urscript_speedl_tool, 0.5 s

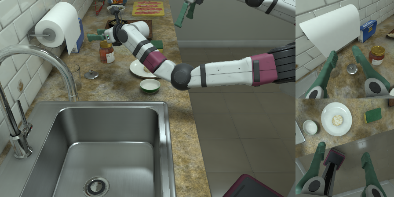R 150 370 1068, -21 97 13, 51 0 86, 100. L -207 408 998, -82 27 51, 53 0 85, 42. Camera 1522, 0 58 81, 100 0 0

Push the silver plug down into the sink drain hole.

speedl(in_tool([0.000, 0.000, 0.000, 0.00, 0.00, 0.00]), a=5) # right
rq_move(0) # right
speedl(in_tool([-0.008, -0.001, 0.029, 0.04, 0.02, -0.02]), a=5) # left
rq_move(147) # left
